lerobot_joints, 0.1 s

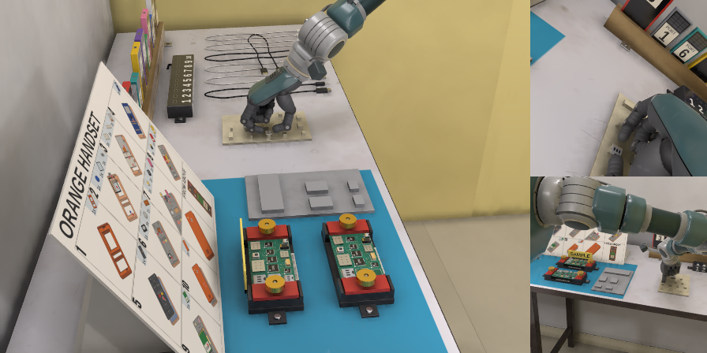R joints 53 71 -83 96 41 -36 55, 537 -358 12, 1 1 -100, 100 -7 1, 7, tips 18 31 106, 18 63 108, 6 44 74, -10 40 66, -22 39 60. Torso joints 707. Base. Camera 631 740 616, -7 -84 -54, -100 9 -2
{"j1.pos": 53.5, "j2.pos": 71.0, "j3.pos": -82.9, "j4.pos": 96.0, "j5.pos": 41.1, "j6.pos": -35.5, "j7.pos": 54.5, "grip.pos": 8, "thumb_x.pos": 17.8, "thumb_y.pos": 31.2, "thumb_z.pos": 106.1, "index_x.pos": 18.1, "index_y.pos": 63.4, "index_z.pos": 107.9, "middle_x.pos": 6.5, "middle_y.pos": 43.9, "middle_z.pos": 73.7, "ring_x.pos": -9.5, "ring_y.pos": 40.1, "ring_z.pos": 65.7, "little_x.pos": -21.6, "little_y.pos": 39.2, "little_z.pos": 59.5, "t1.pos": 706.5, "forward.pos": 0.0, "left.pos": 0.0, "turn_left.pos": 0.0}

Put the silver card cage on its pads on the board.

{"j1.pos": 53.3, "j2.pos": 70.8, "j3.pos": -82.9, "j4.pos": 95.7, "j5.pos": 40.8, "j6.pos": -35.4, "j7.pos": 54.8, "grip.pos": 8, "thumb_x.pos": 17.1, "thumb_y.pos": 30.7, "thumb_z.pos": 106.1, "index_x.pos": 18.1, "index_y.pos": 63.4, "index_z.pos": 107.8, "middle_x.pos": 6.5, "middle_y.pos": 43.9, "middle_z.pos": 73.9, "ring_x.pos": -9.5, "ring_y.pos": 40.0, "ring_z.pos": 65.7, "little_x.pos": -21.4, "little_y.pos": 39.3, "little_z.pos": 59.6, "t1.pos": 706.6, "forward.pos": 0.0, "left.pos": 0.0, "turn_left.pos": 0.0}
